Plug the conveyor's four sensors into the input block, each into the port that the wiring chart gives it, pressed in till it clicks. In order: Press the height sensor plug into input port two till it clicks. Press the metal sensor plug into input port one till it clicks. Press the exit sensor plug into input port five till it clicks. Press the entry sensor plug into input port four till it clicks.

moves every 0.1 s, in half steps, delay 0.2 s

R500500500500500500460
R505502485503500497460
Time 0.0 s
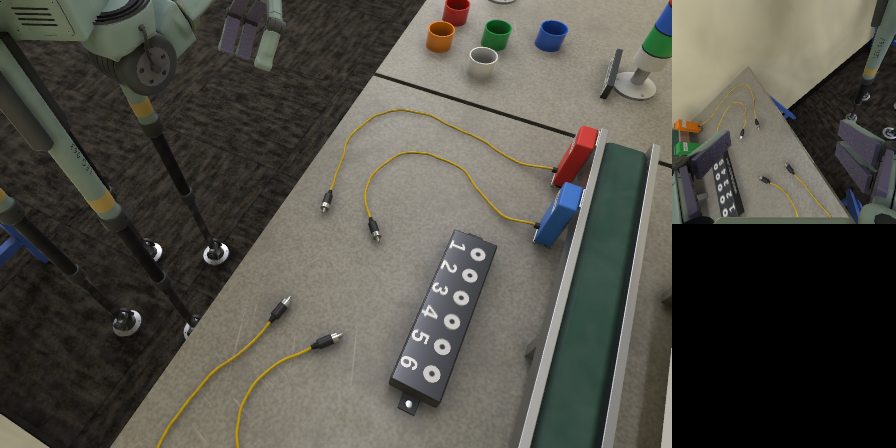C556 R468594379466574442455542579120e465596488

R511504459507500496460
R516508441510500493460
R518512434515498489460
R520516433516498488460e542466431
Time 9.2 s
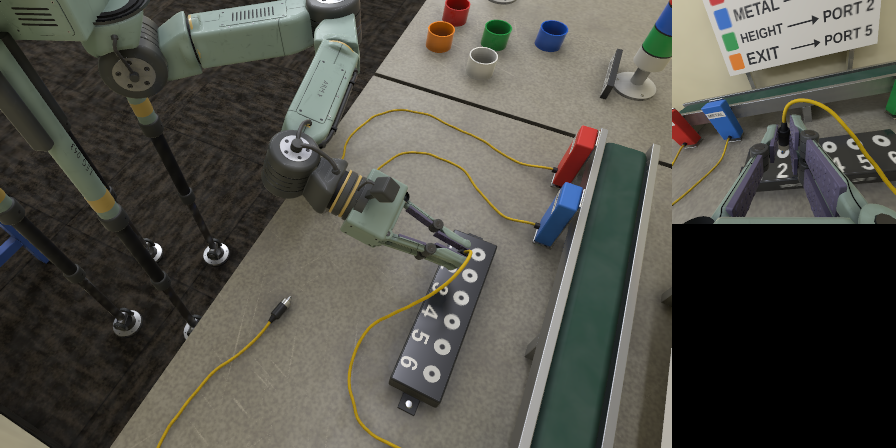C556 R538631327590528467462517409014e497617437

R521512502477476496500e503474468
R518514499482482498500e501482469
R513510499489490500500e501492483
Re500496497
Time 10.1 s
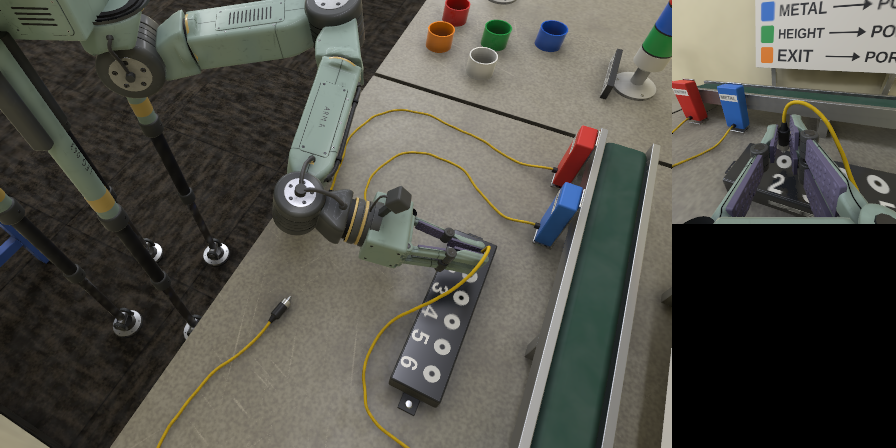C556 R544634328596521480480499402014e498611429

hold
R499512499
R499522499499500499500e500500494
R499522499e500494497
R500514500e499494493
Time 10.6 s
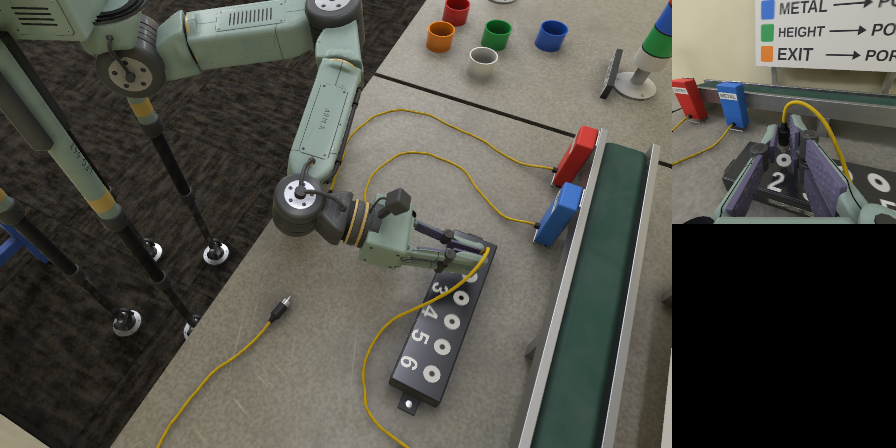C556 R543636328596521480479499402014e498611429

R500512500e499494493
R500512500e499492496
R500512500e500494500
R500516500e500498497
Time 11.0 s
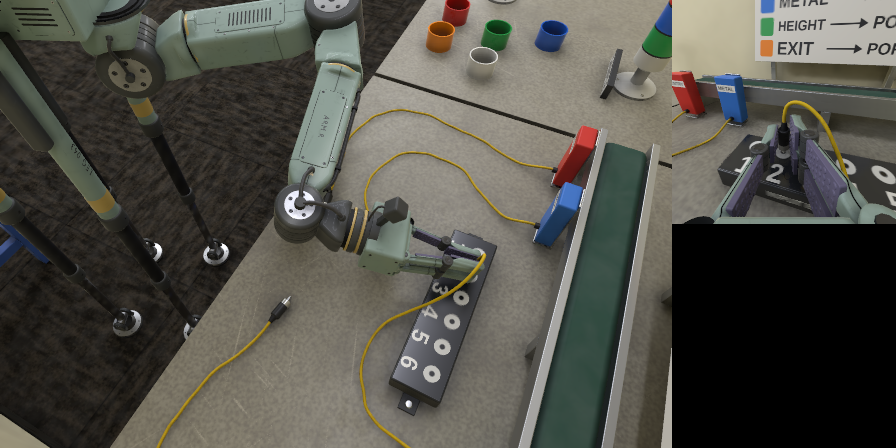C556 R543640328596520480480499402014e498610428

R500518500e500496500
R500522500e500500497
R501524499e500498497
R501526499e500498497
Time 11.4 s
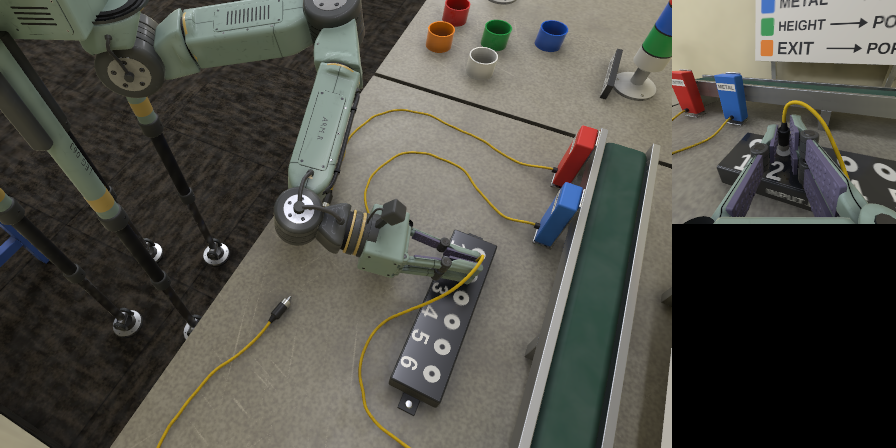C556 R543641328596518480479499402014e497609427

R501520499e500500497
hold
hold
R501512499e499492499
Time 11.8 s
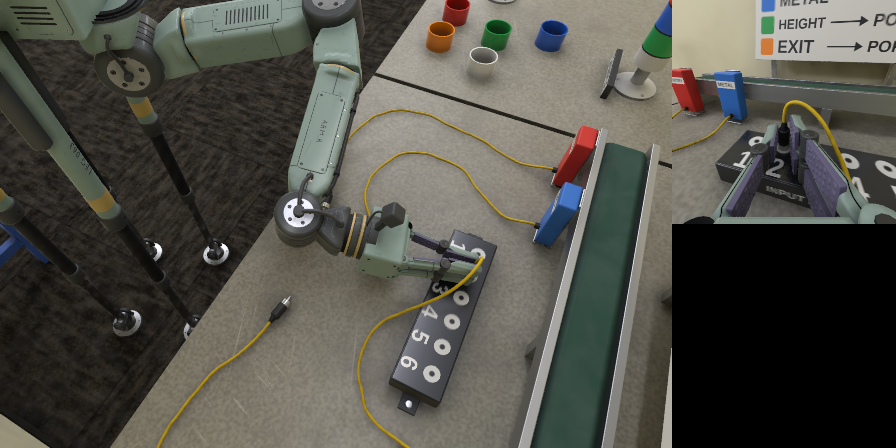C556 R543642328596518480480499402014e497608426

R500506500e496478498
R500500500e494474497
R500496500e495474494
hold
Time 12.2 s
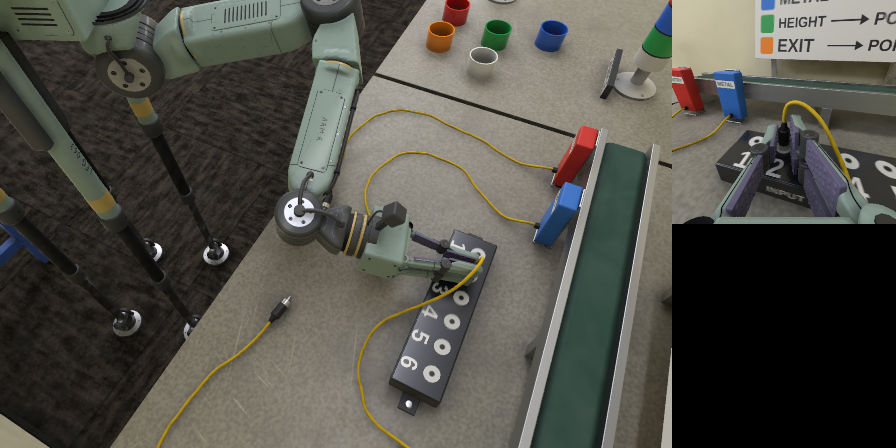C556 R543642328596519480480499402014e497605426

hold
hold
R500496500500500500518
hold
hold
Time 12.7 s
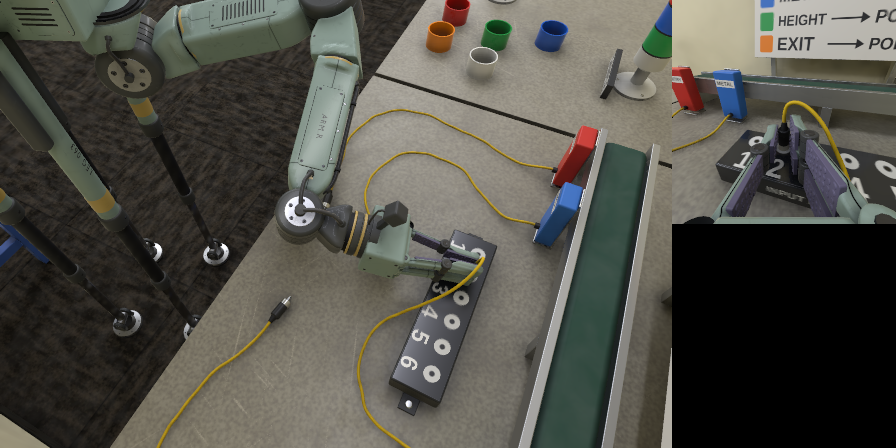C556 R544642328596520480480499402014e496602426

hold
hold
hold
hold
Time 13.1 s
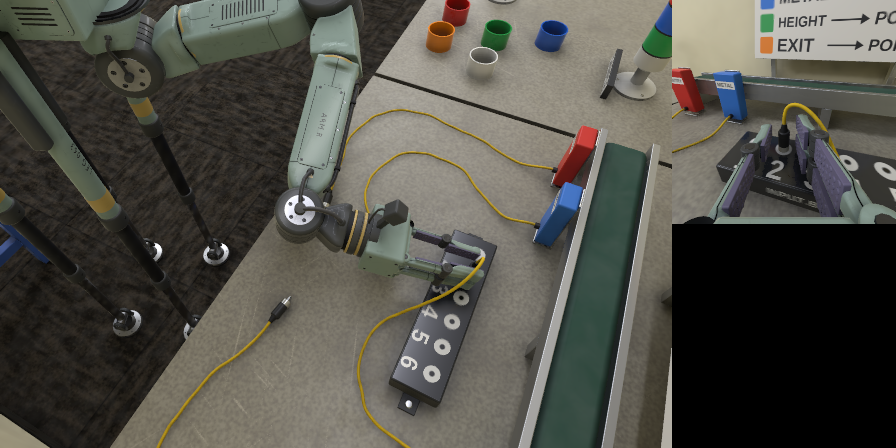C556 R544641328596520480480499402032e496602426

hold
R481492504
R466484507
R464474509505506506500
R468470510511514512500
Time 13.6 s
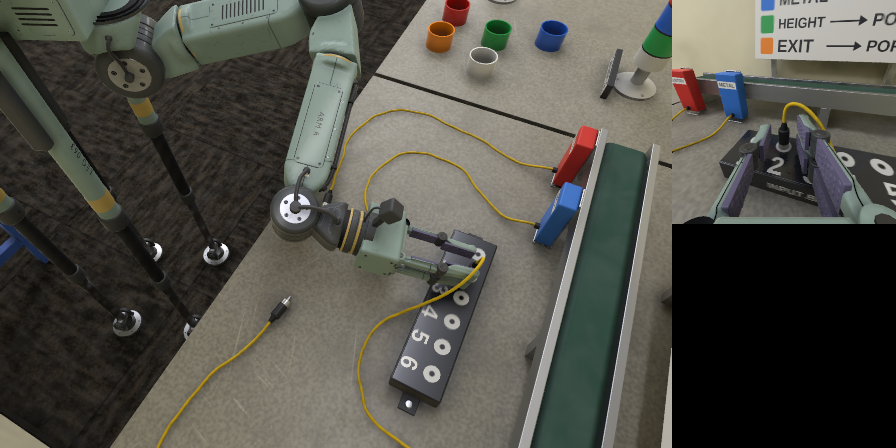C556 R540639328596520480479499402032e496601426

R470468512513520517500
R470472514516522520500
R471476516518524522500e481476562
R472478517519524521500e485496563
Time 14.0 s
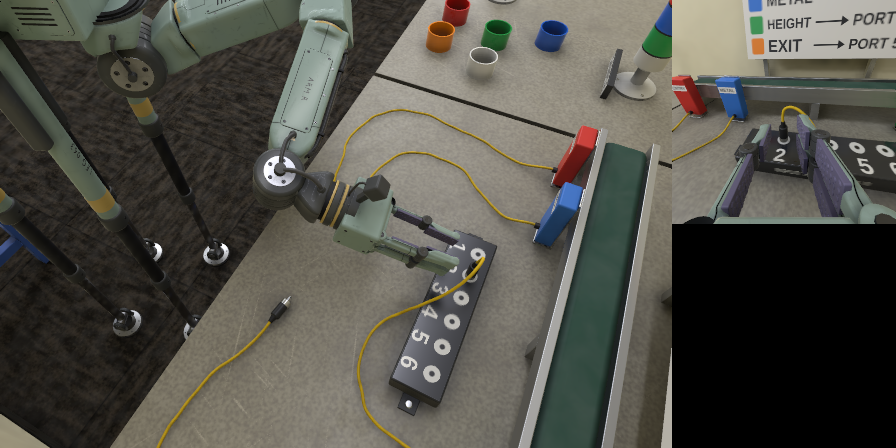C556 R533633331589534470466506406032e493593437

R474482522518524522500e484498562
R474484524516524520500e484504556
R475486526518524519500e488516552
R478492526516524520500e487512545
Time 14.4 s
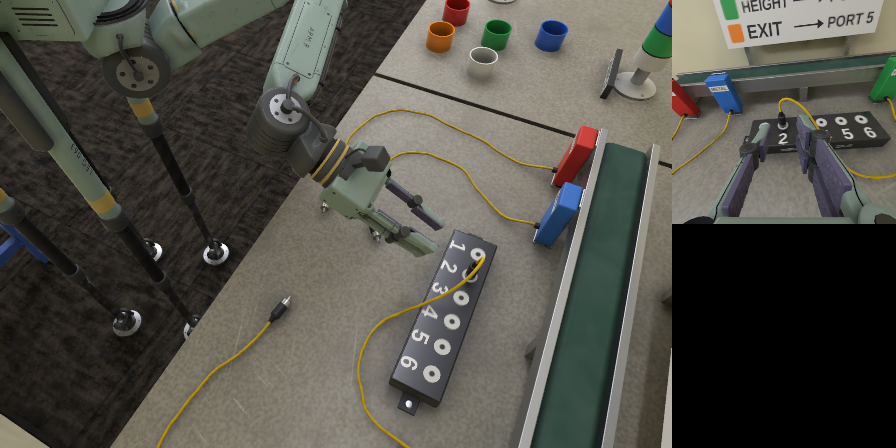C556 R527629336576551461449511415032e489592450

R478494526518524522500e484500539
R476496527518524522500e483494535
R478500526518524522500
R482504528518522519500
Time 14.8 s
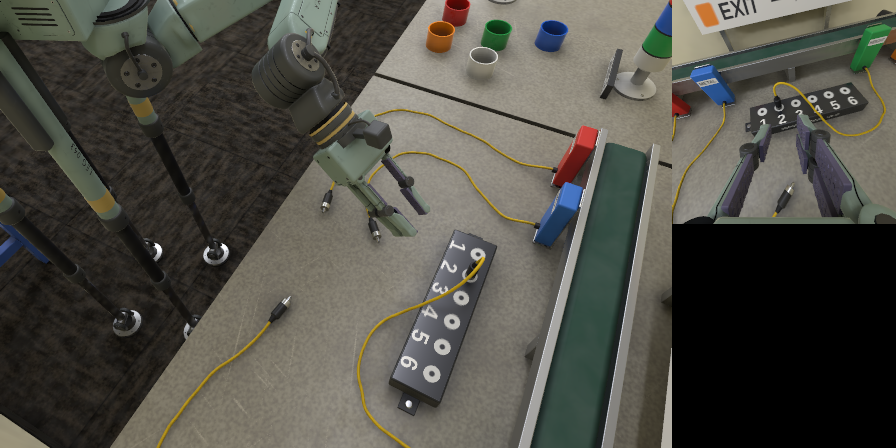C556 R521627341559568456432512427032e486593459

R482508528518524519500
R483510526518524522500
R484514523518524522500
R485518522519524521500
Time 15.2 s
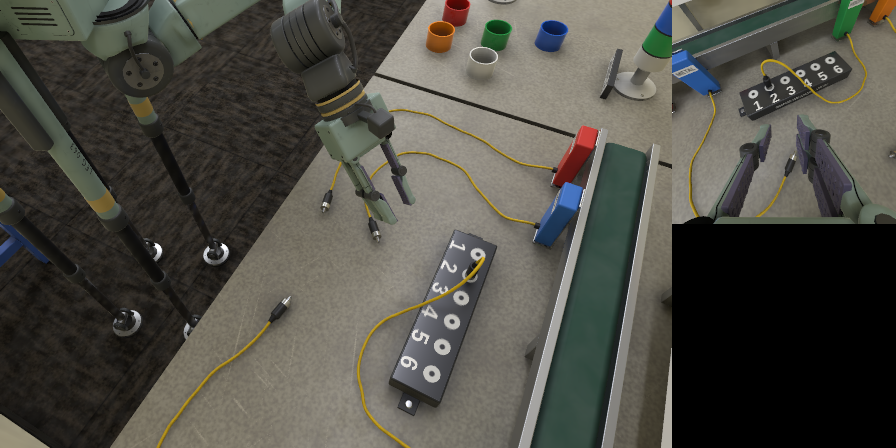C556 R517629347540581457419509442032e484594463

R486522521519522521500
R489524518518522522500
R490528515518524522500
R492532512518524519500
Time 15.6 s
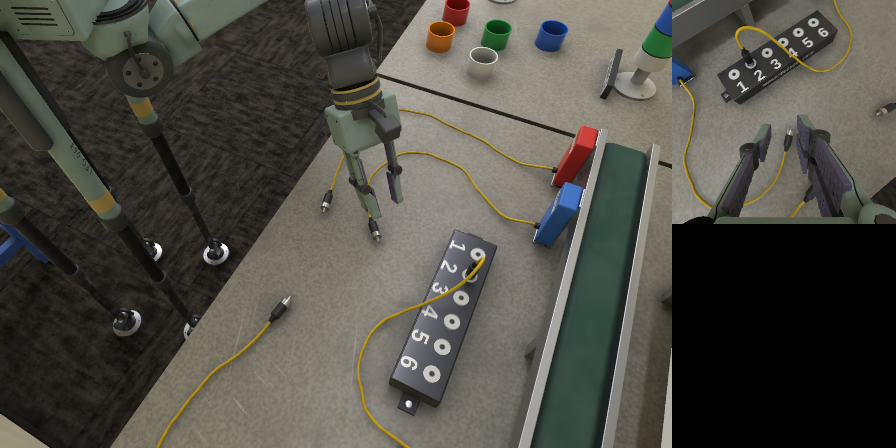C556 R514633352519591463409502459032e486597461

R494536508516520518500
R495536507514516515500
R498522504507510507500
hold
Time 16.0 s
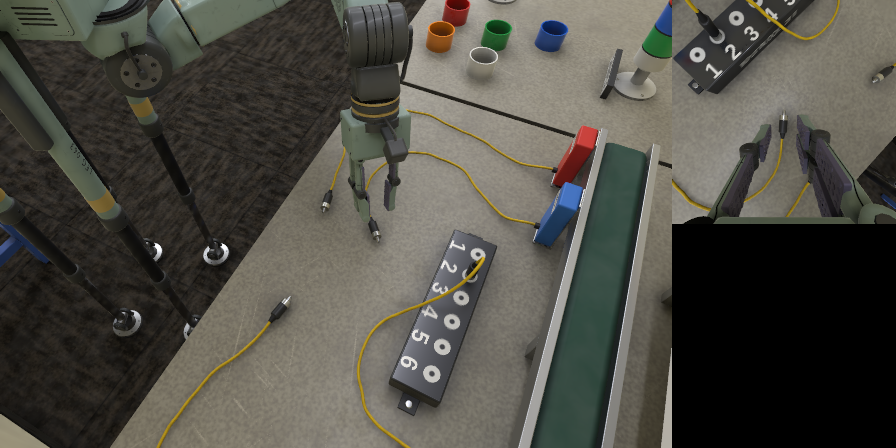C556 R513639354503596471404495472032e488600458

hold
hold
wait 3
R501520499
R500540497500502500500
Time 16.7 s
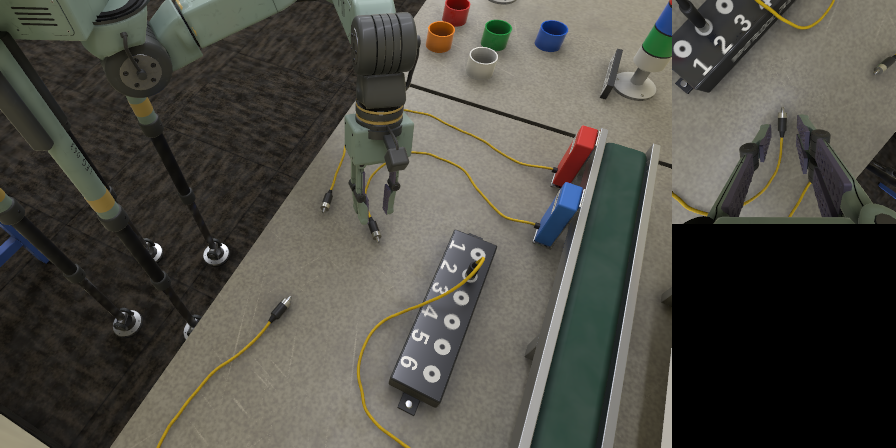C556 R513641354500596473404493475032e489601456

R500544500
R500536500
R500522500
R500514500
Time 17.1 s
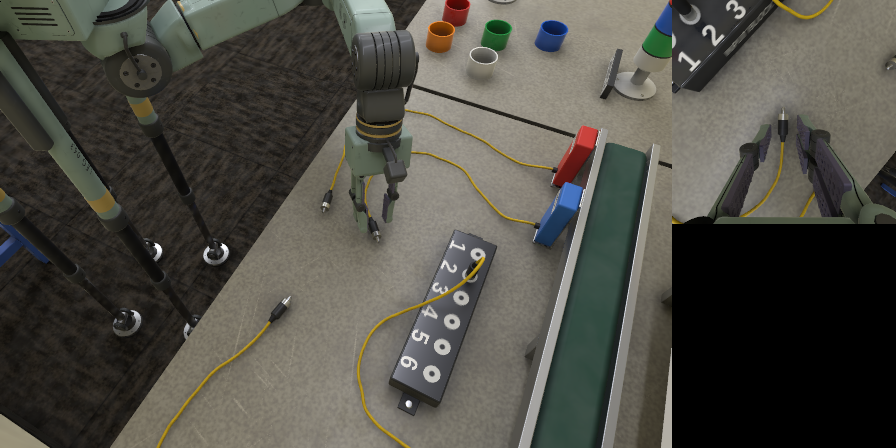C556 R513649354500596473403493476032e490605457

hold
hold
R500500500500500500468
hold
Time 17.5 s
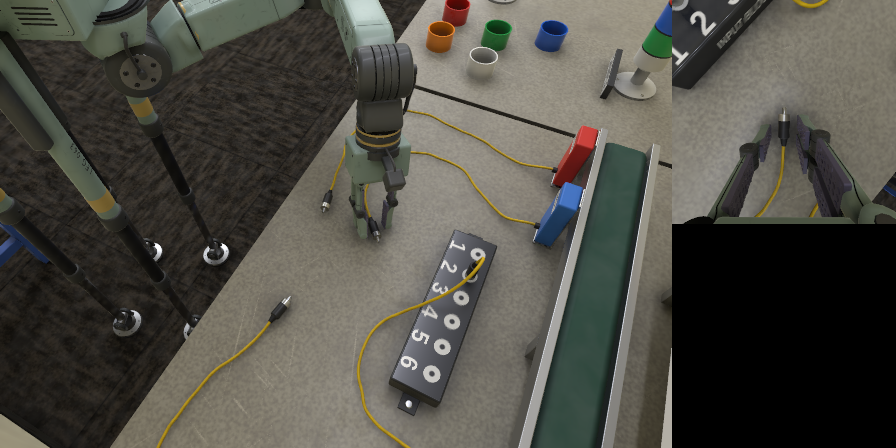C556 R513651354500596473403493475032e490606457

hold
hold
hold
hold
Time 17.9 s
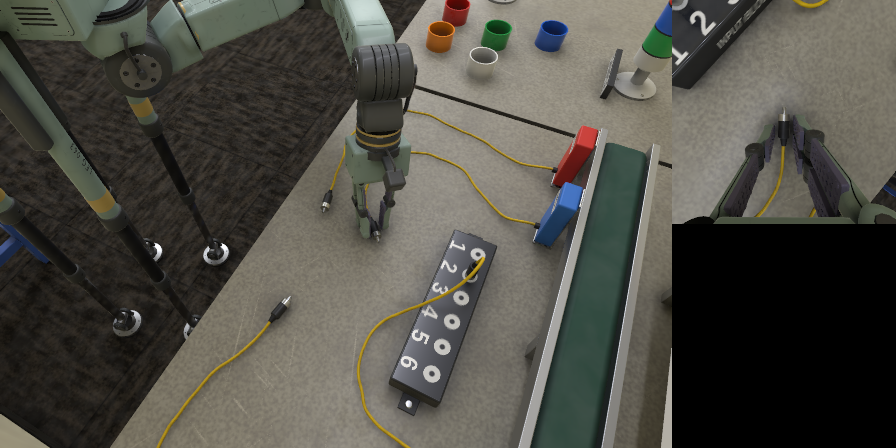C556 R513651354500596473403493475015e490606457

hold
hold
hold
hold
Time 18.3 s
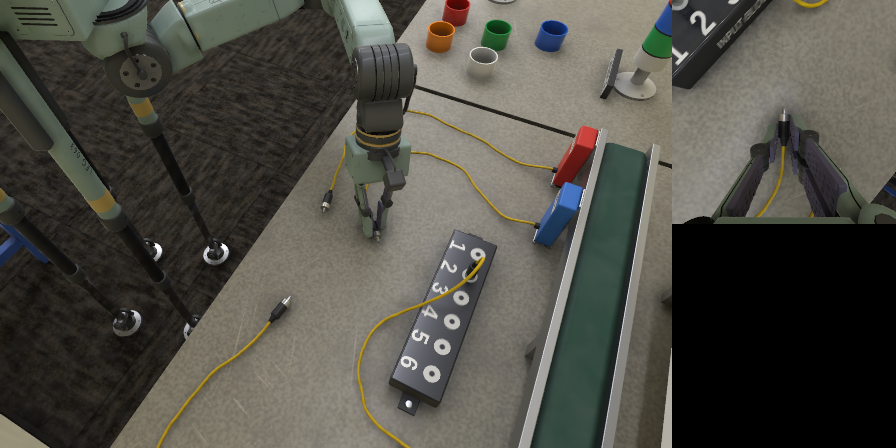C556 R513651354500596473403493475014e490606457

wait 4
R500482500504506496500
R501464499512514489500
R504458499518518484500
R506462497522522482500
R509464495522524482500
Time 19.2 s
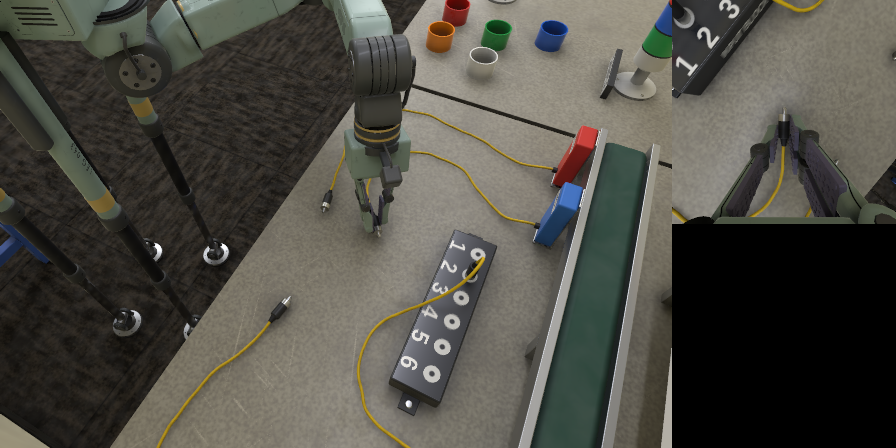C556 R513645354505598480401502483015e490600453

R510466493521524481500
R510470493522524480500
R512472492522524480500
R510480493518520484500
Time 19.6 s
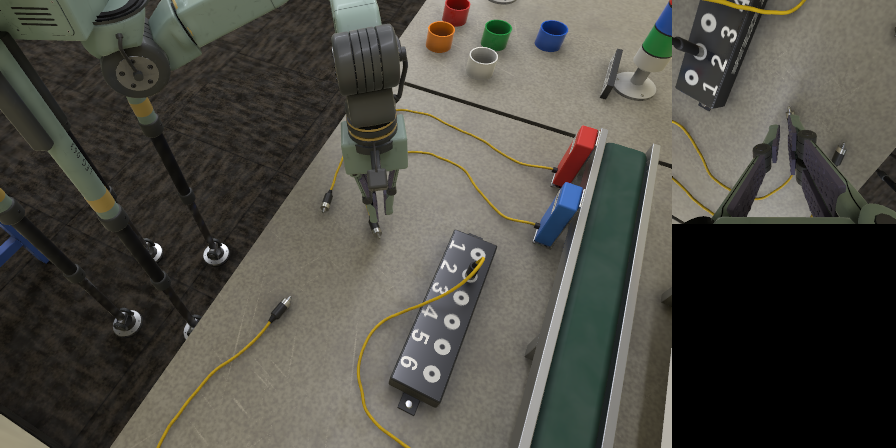C556 R515638353516598494401516503002e490590444

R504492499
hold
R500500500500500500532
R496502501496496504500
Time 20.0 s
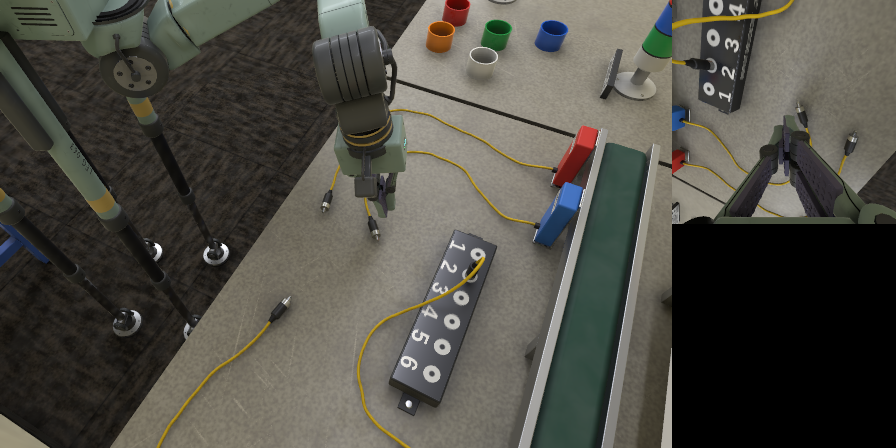C556 R517635352523597500404523513000e489586441

R493502504491490508500
R493504507487486512500
R491506508482482516500
R491510508481480518500
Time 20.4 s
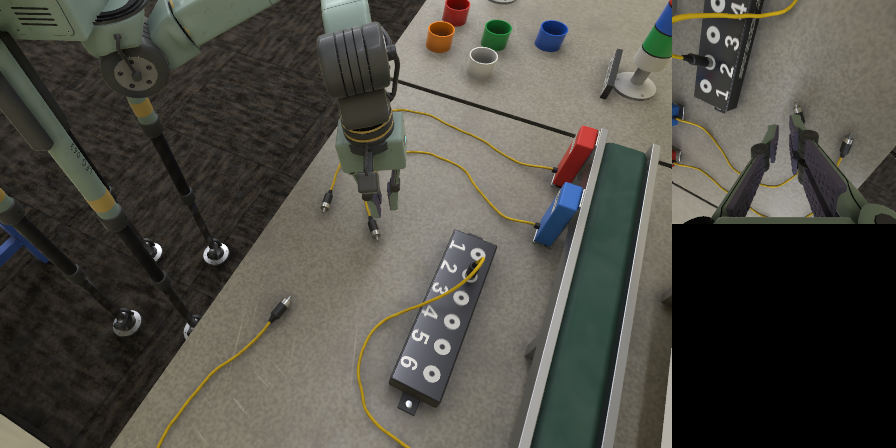C556 R515635353519598497402519508018e489587442

R491512508481480518500
R491512505481480518500
R494514505481478518500
R496516504482480516500
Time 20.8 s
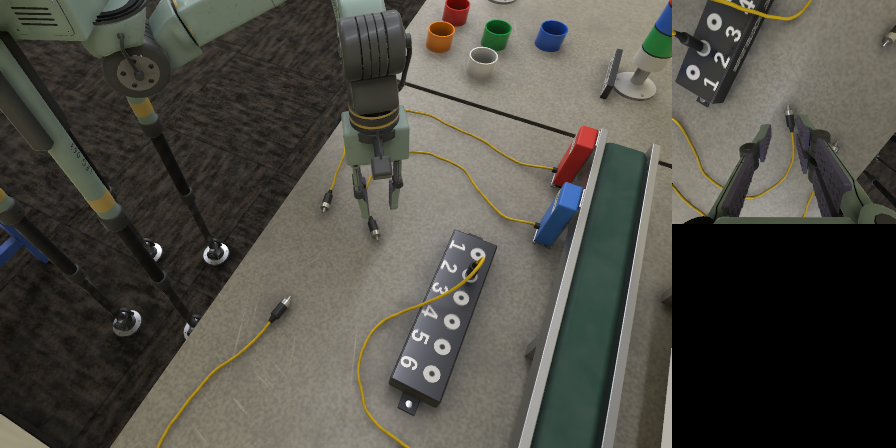C556 R513638354507598484401505489032e489595451

R496518501485484514500
R497512500491492508500
hold
R500500500499500501500
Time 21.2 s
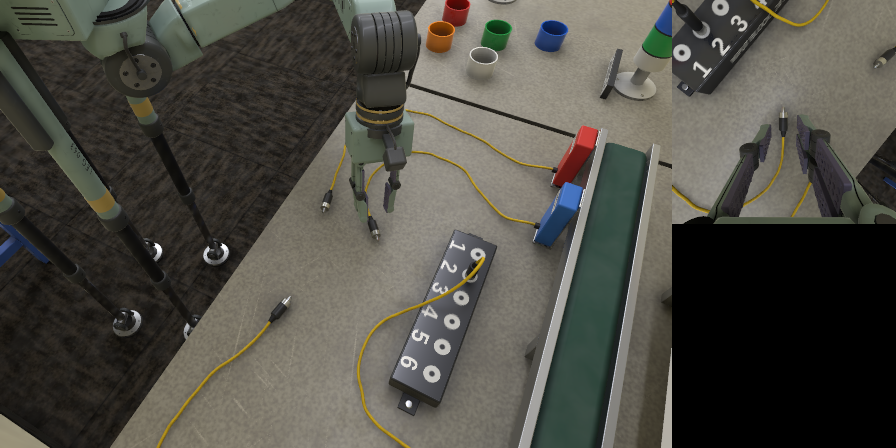C556 R512641355500596474403494478032e489601456

hold
hold
hold
hold
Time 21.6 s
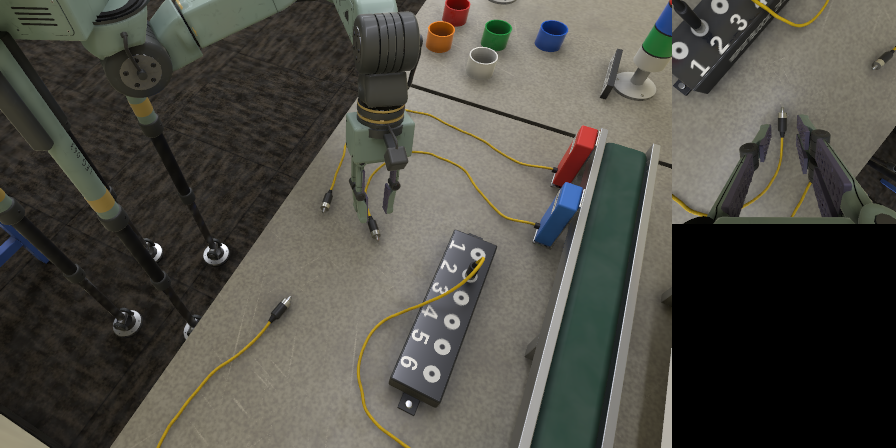C556 R512641355499596473403493478032e489601457

R500520500
R500540500500498500500
R500544500
R499534501
R499524501
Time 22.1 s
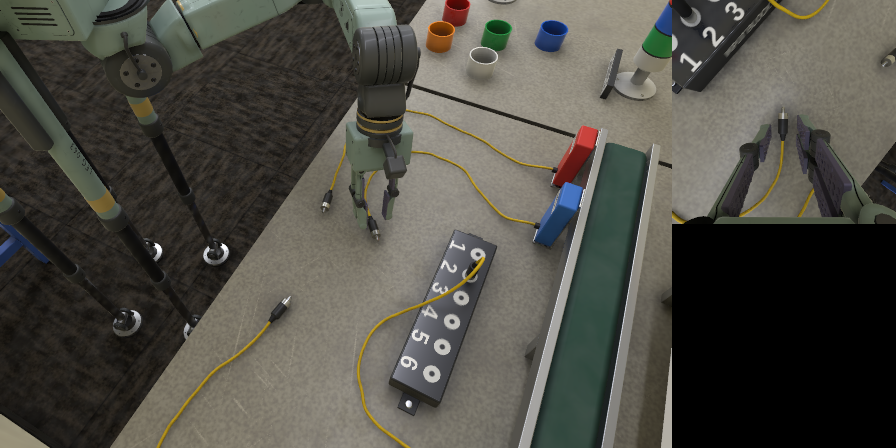C556 R513648355499596473403493477032e490604457

R501514501
R500506500
hold
R500502500500500500468
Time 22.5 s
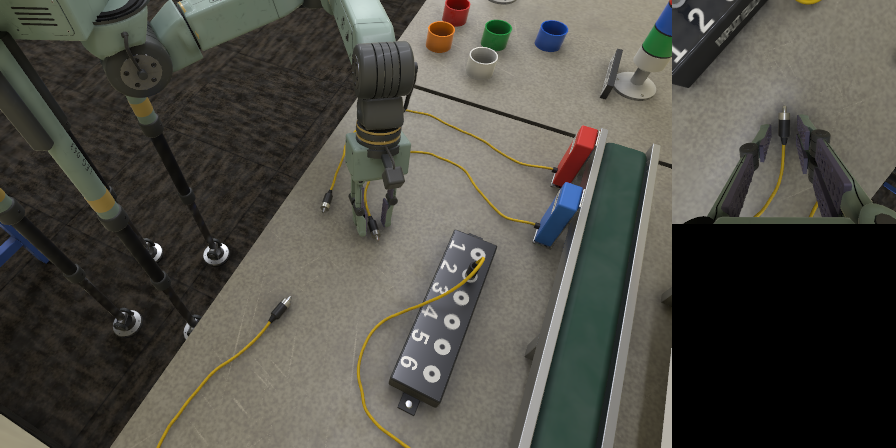C556 R512651355499596473403493477032e490606458

hold
hold
hold
R501502499501500499500
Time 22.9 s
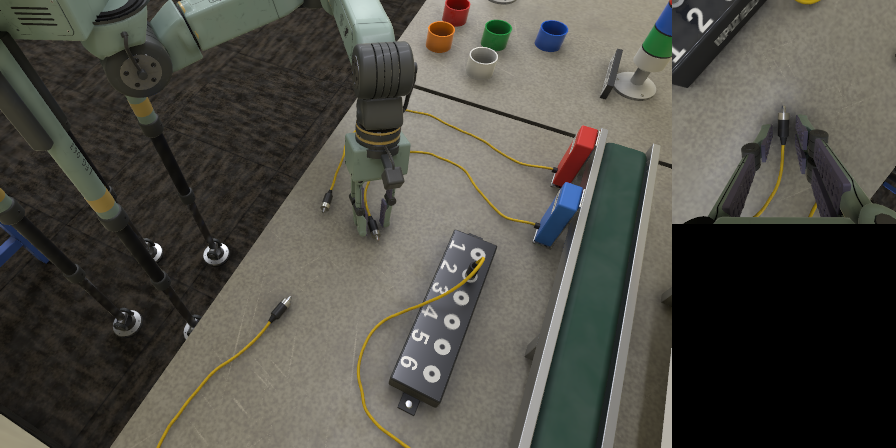C556 R512651355499596473403493477026e490606458

hold
hold
hold
hold
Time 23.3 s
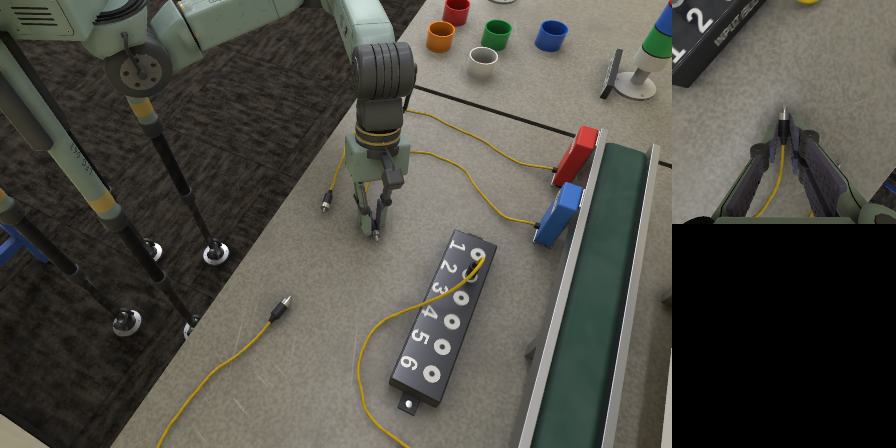C556 R512651355499596474403493477014e490605457

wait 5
R503482500506506495500
R503464500512514489500
R503458497515520484500
R506462497518524481500
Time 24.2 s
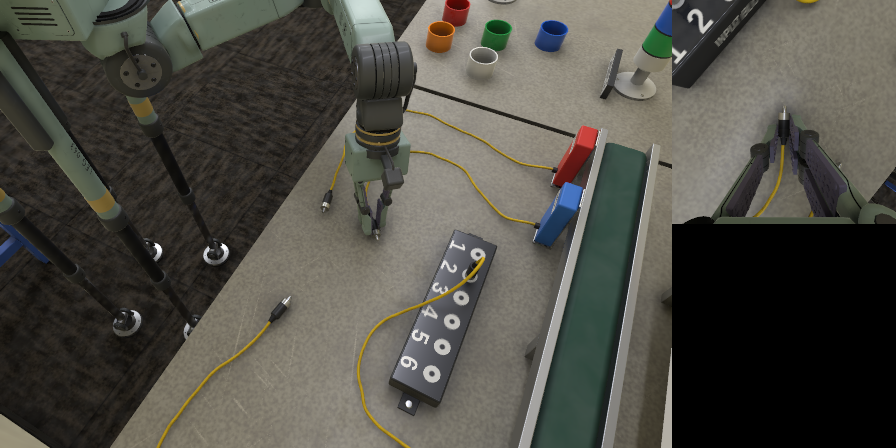C556 R513649355501597476402497480014e490602455

R509464497521524478500
R509466495521524478500
R510468493521526478500
R513472493521526478500
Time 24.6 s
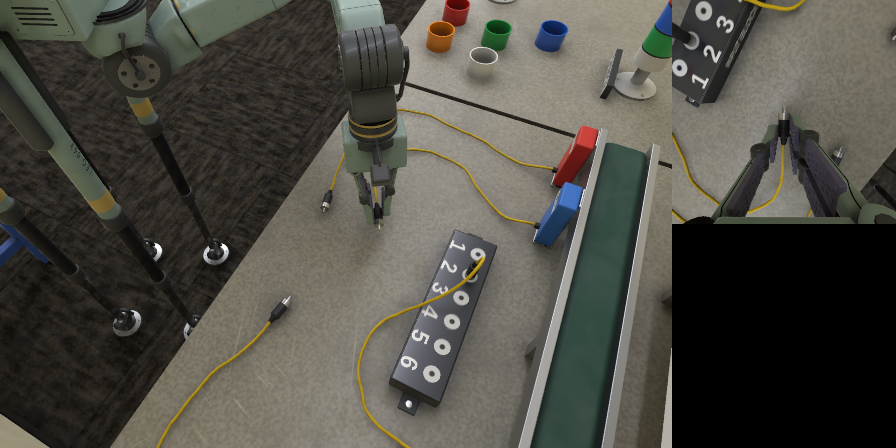C556 R514641354511599487401510496014e490594450

R514476492521524478500
R516476491521524478500e503488468
R517476489519526477500e510504469
R517480489518526478500e504496475
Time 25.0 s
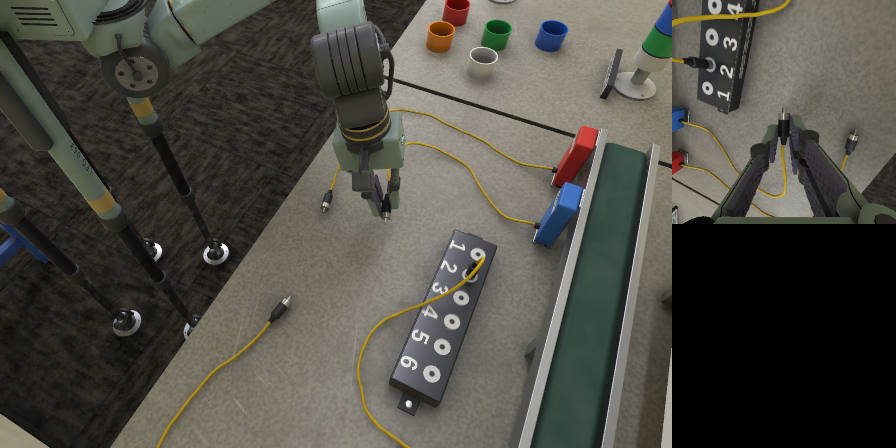C556 R517634353527596500406527520014e489586441

R519484488521526478500
R519486488521524478500
R520486487521524478500
R522488488519526479500e502498482
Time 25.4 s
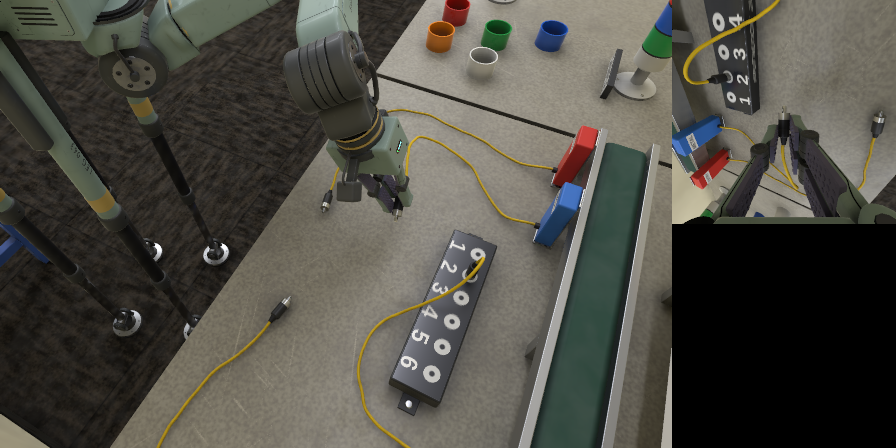C556 R520631351541591506416536540014e489585437

R522490488519526479500e509514483
R523494487519524477500e505508485
R522496485519524477500
R525496485521526478500e502502490
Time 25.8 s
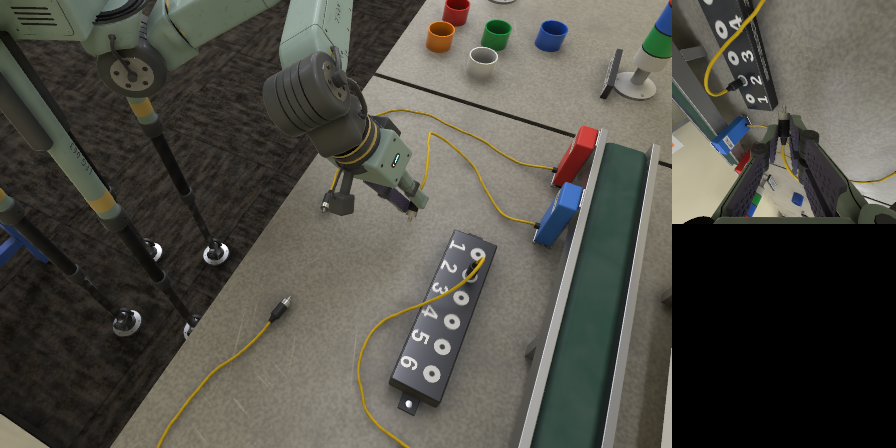C556 R526628348558581510433541562014e490584431

R523498487521526478500e509516492
R523502487518526478500e506512495
R525500485519526477500e503506497
R525502488521524478500e508520500
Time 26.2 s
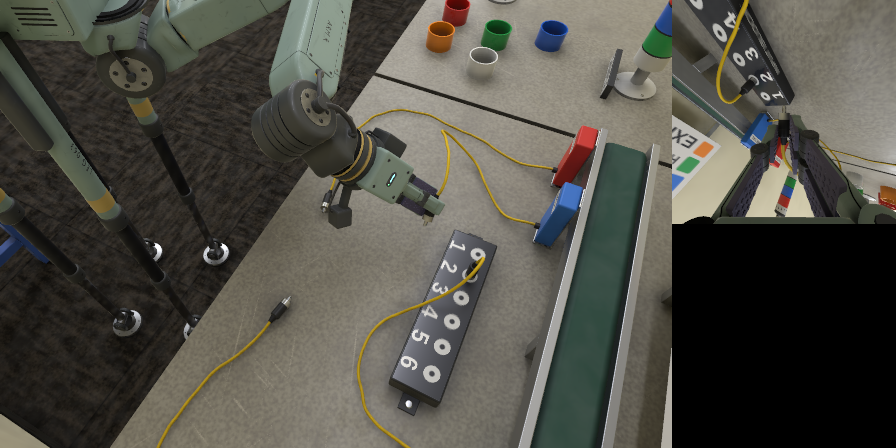C556 R531627344573568509454539580014e490585429

R525506485519524479500e508518503
R526508487519526479500e503506506
R525506488521526478500e507518510
R525508488521526478500e508526514
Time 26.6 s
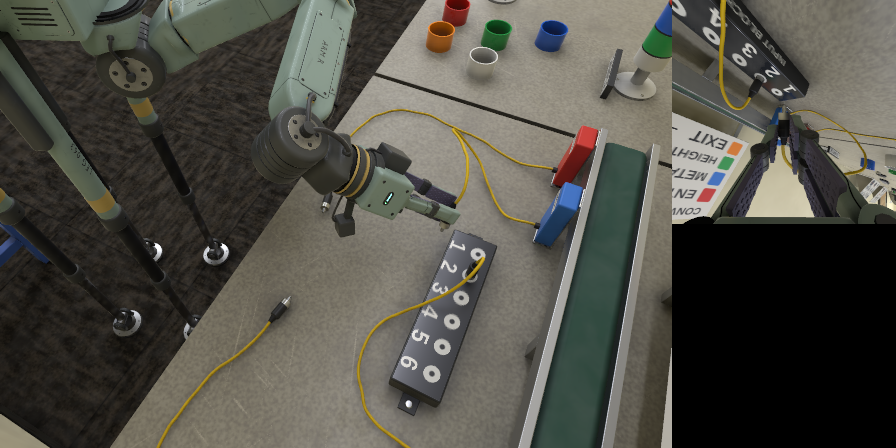C556 R536628342583556504473533590014e492588429

R525512488518526478500
R523512490518526478500
R523512490521526478500
R524514491519524479500
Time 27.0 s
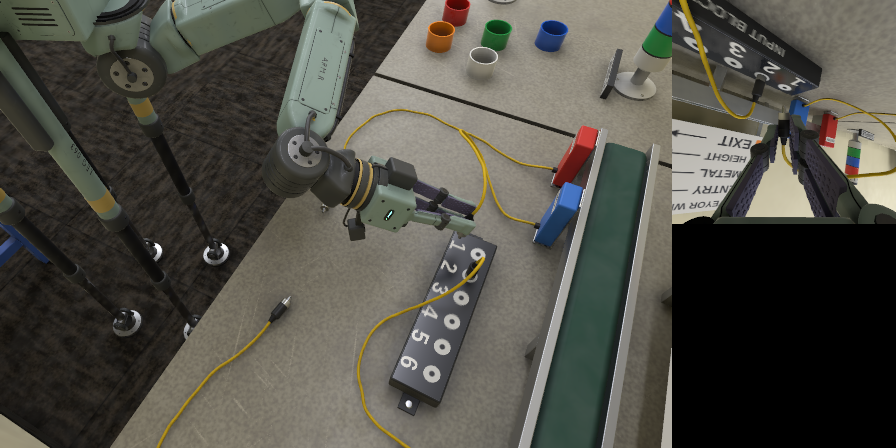C556 R542630339591540493499520598014e492591432

R523518492516522482500
R519518494513520485500
R510510496509512492500
R504504499
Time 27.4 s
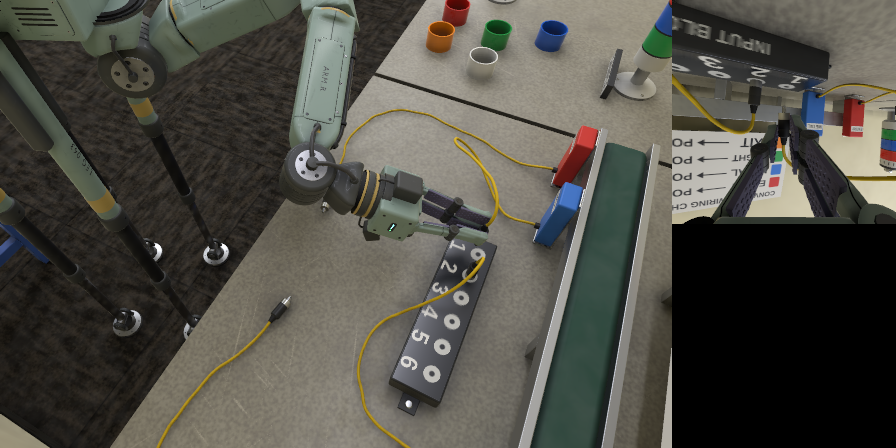C556 R547634337594528482518505598014e492590435

R500500500500500500500
hold
hold
hold
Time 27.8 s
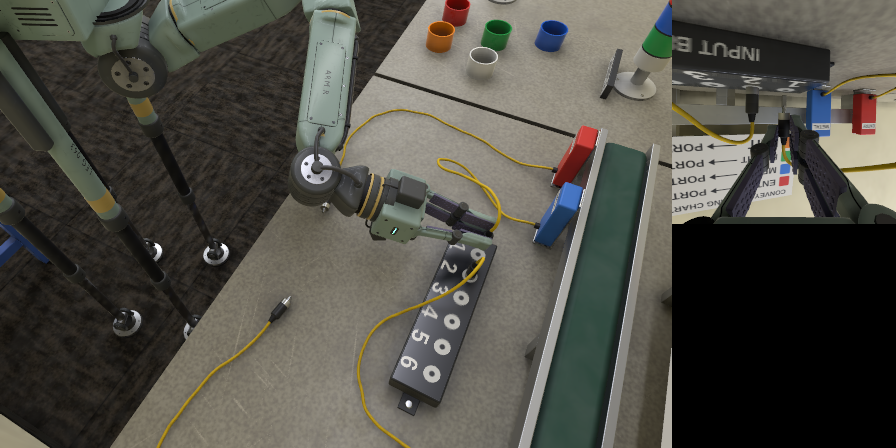C556 R548634336594526479521502598014e492590435

hold
R501512501501500499500
R501522501503500497500
R500522500
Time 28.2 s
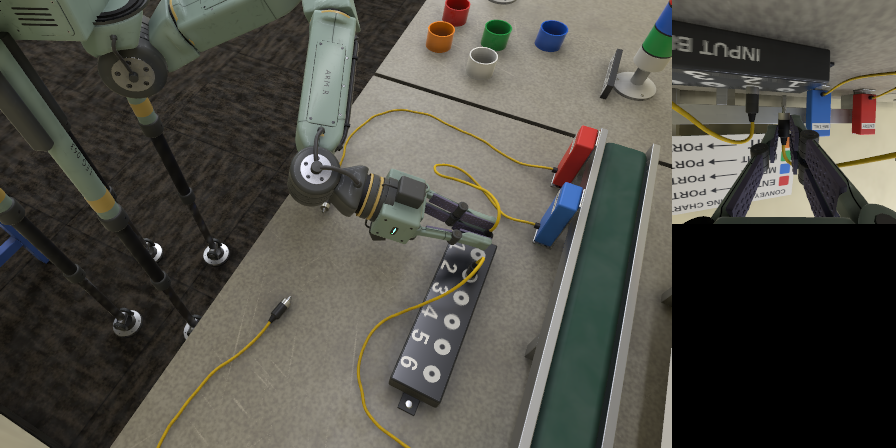C556 R548635337594526479521502598014e492590435

R500516500
R500512500
R500512500
R500512500
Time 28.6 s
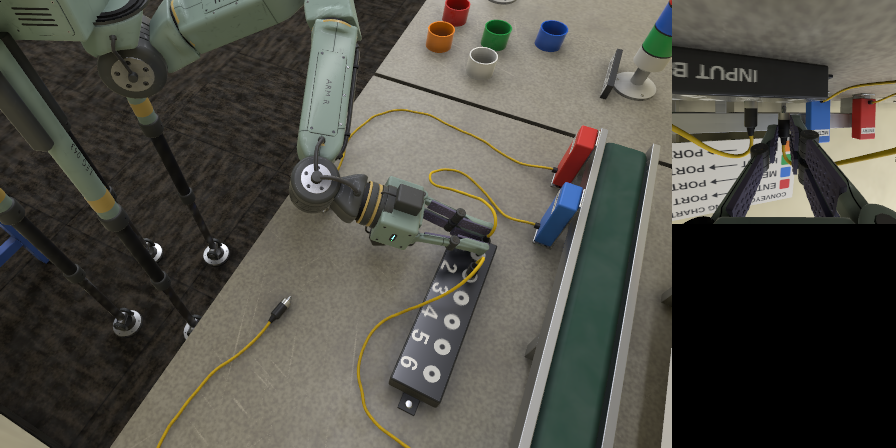C556 R548639337595525480521501598014e493592434

R500516500
R500518500
R501522499501500501500
R503524500
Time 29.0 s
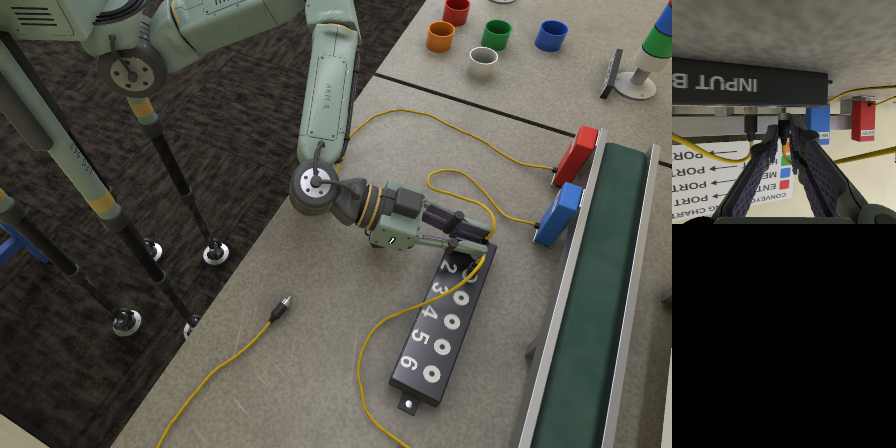C556 R548640337595524480521501598014e493594434

R503526500
R503522500
hold
hold
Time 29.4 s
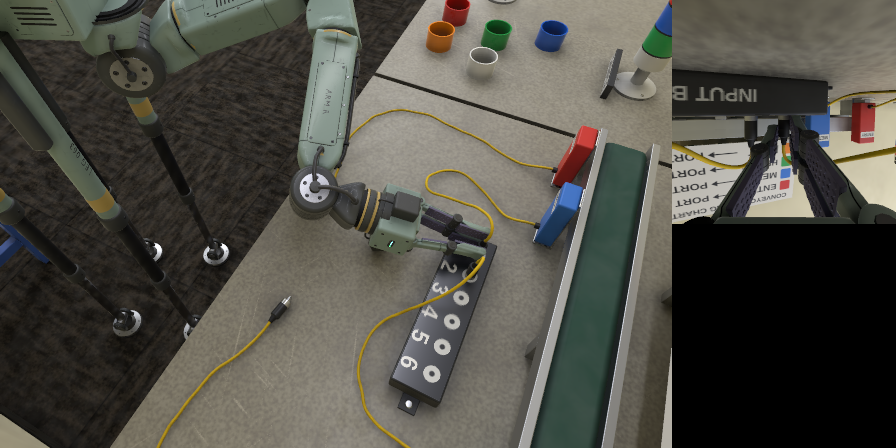C556 R548642337595523480521500598014e494595433

R503512500
R503504500
R503500500
R500496500
R500496500
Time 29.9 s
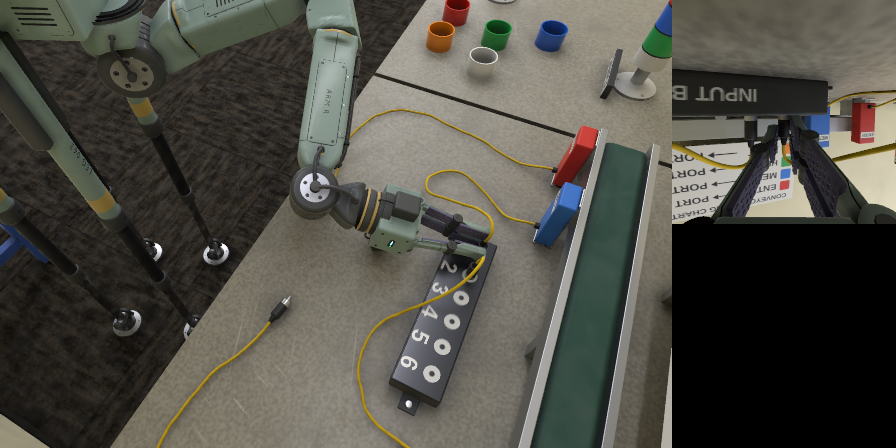C556 R548642337595524480521500598014e493594433

hold
hold
R500496500499500499511
hold
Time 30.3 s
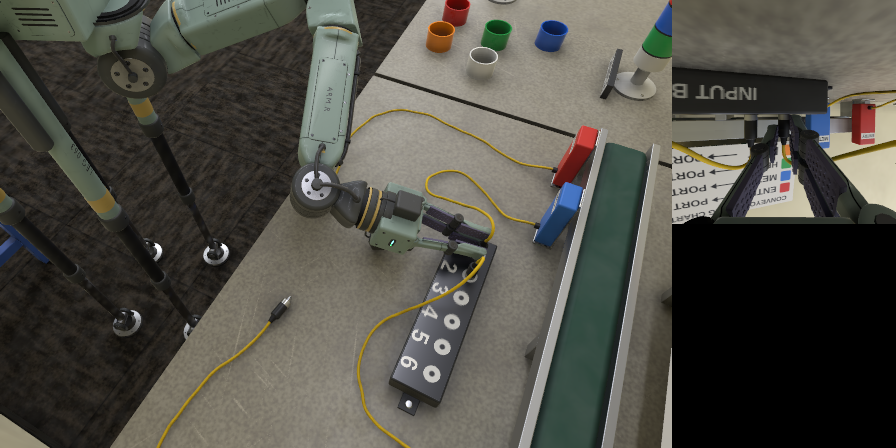C556 R548642337595525480521500598014e493594434

hold
hold
hold
hold
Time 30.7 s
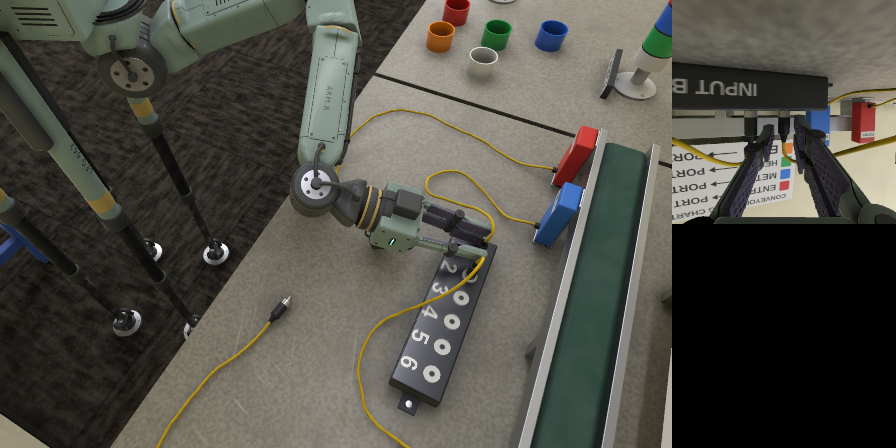C556 R548641337595525480521501598025e493594434

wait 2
R483492505
R466482507500498503500
R462472506498492507500
R463468501497486514507
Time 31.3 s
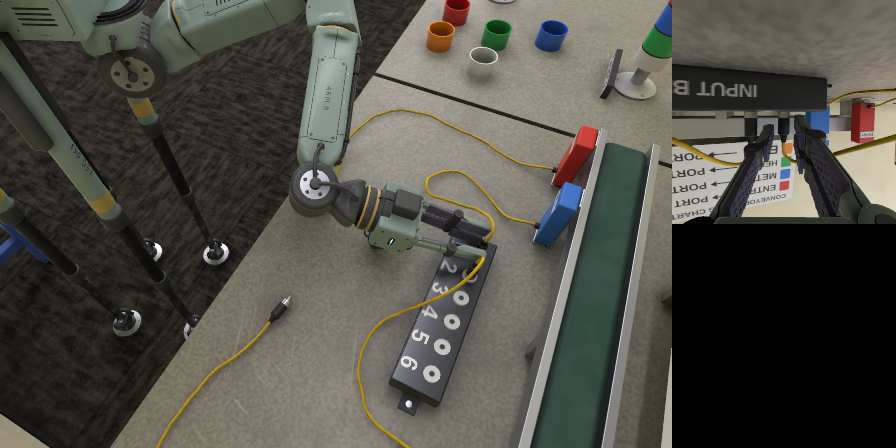C556 R545640337595525480521501598025e493592434

R456470497493480522500
R451472494492476527500
R447474489492476527500
R441476486492474527500e503500451
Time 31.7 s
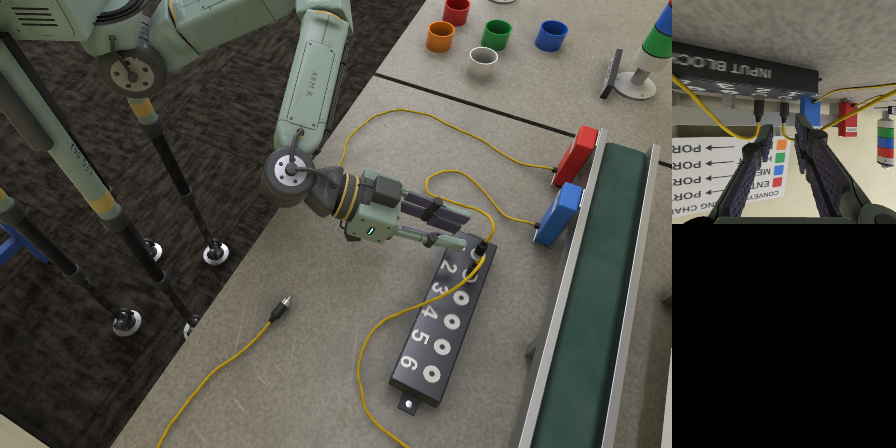C556 R536634337593536489509506599032e492588430

R438480484492474527500
R434486479492474527500
R432490476493474525500
R432492473493476525500
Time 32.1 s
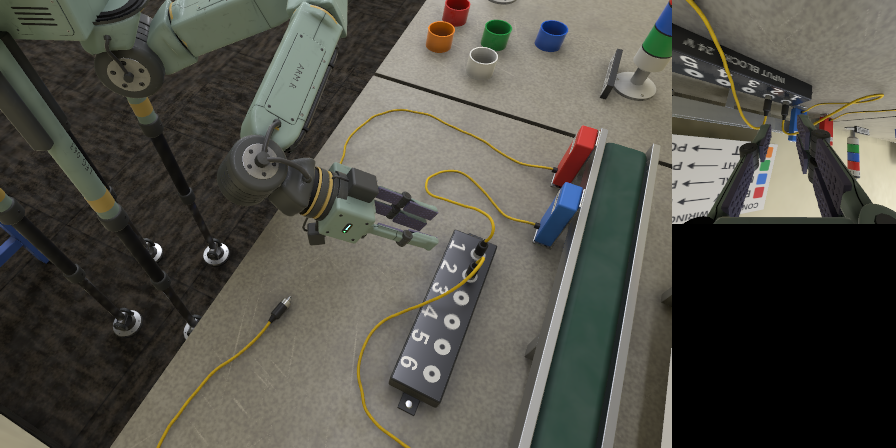C556 R523629334585553502489513599032e492588419

R430494472492476527500e488488440
R430498472492474527500e482480443
R432500471491474525500e477474445
R432504471491476525500e479484451
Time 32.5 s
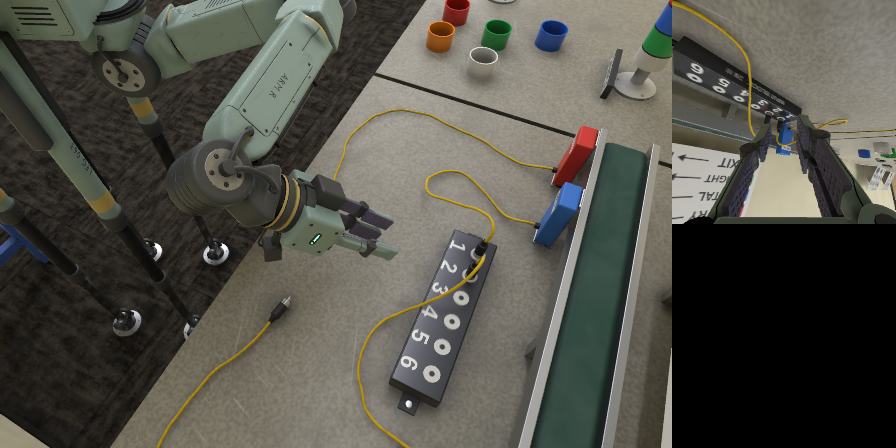C556 R508627329571569513469514594032e490586406

R433508472492476527500e488502454
R436512472492476527500e492512456
R443516474492476527500e493512460
R444518475492476527500e491504470
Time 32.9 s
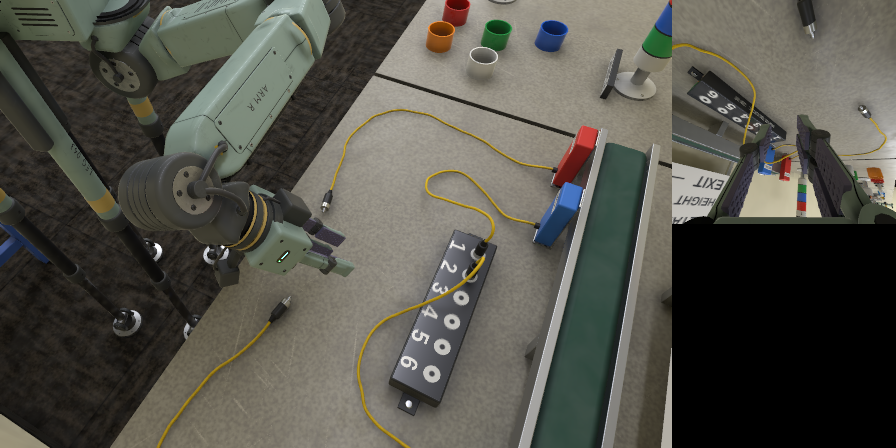C556 R493628323553582520449512585032e486585395

R451522477491476525500e491496478
R457524480491476525500e496506484
R462528483492476527500
R469532485492476527500
